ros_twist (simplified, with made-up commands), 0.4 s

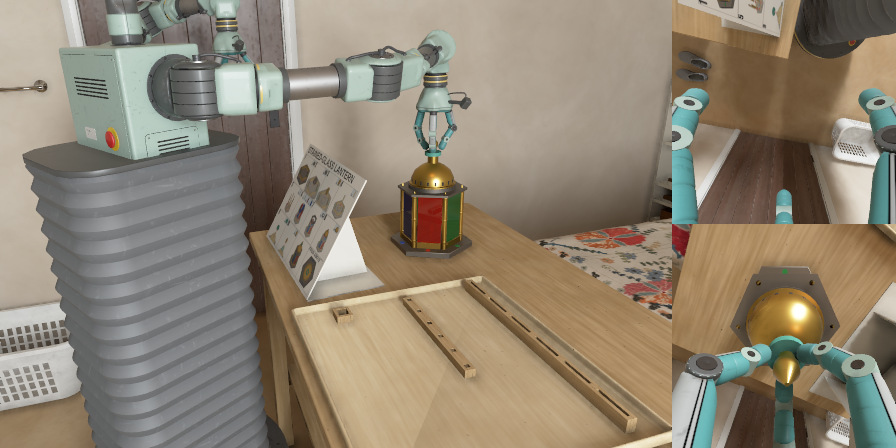R 650 -330 1057, 0 0 -100, -87 50 0, 29, tips 0 -23 146, 19 11 146, -19 11 146. L 410 190 1204, 0 0 -100, -98 -22 0, 142, tips 0 82 147, 71 -41 147, -71 -41 147. Base. Camera -514 -1110 1371, 67 66 -35, 69 -72 -4

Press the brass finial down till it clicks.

right_twist: {linear: {x: -0.001, y: 0.001, z: 0.028}, angular: {x: 0.00, y: 0.00, z: 0.00}}
right_gripper: {position: 0.030}
right_thumb: {thumb_x: 0.000, thumb_y: 0.000, thumb_z: 0.000}
right_index: {index_x: 0.000, index_y: 0.000, index_z: 0.000}
right_middle: {middle_x: 0.000, middle_y: 0.000, middle_z: 0.000}
left_twist: {linear: {x: 0.000, y: 0.000, z: 0.000}, angular: {x: 0.00, y: 0.00, z: 0.00}}
left_gripper: {position: 0.142}
left_thumb: {thumb_x: 0.000, thumb_y: 0.000, thumb_z: 0.000}
left_index: {index_x: 0.000, index_y: 0.000, index_z: 0.000}
left_middle: {middle_x: 0.000, middle_y: 0.000, middle_z: 0.000}
cmd_vel: {linear: {x: 0.000, y: 0.000}, angular: {z: 0.000}}
